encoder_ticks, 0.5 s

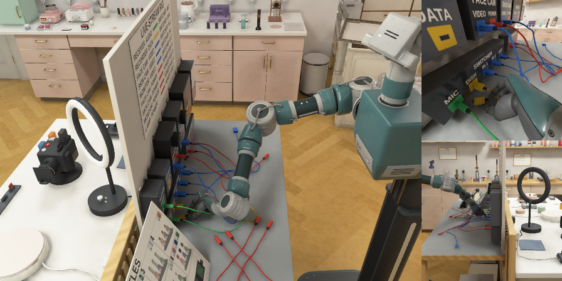R joints 79 3 -112 71 -140 95 -1, 652 3 23, 64 2 -77, 7 -100 4, 5, tips 15 33 124, 15 63 126, 6 43 74, -10 40 66, -22 39 59. Torso joints 732. Base. Camera 576 896 972, 0 -81 -58, -100 3 -3
2943,2079,769,2852,458,3130,2037,5,15,33,124,15,63,126,6,43,74,-10,40,66,-22,39,59,732,0,0,2048

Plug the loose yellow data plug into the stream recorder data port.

2942,2111,762,2879,439,3085,2037,5,14,32,124,14,62,125,6,43,74,-10,40,66,-21,39,59,732,0,0,2048
